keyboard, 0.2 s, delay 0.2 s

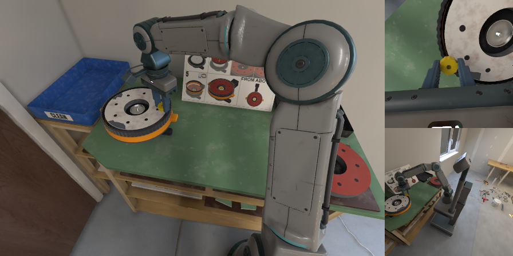R -101 414 468, -1 100 0, -76 -1 65, 30. Base. Head 8 48. Camera 592, 0 75 66, 100 0 0

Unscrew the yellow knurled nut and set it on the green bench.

> d27 f29 s12 e13 x10
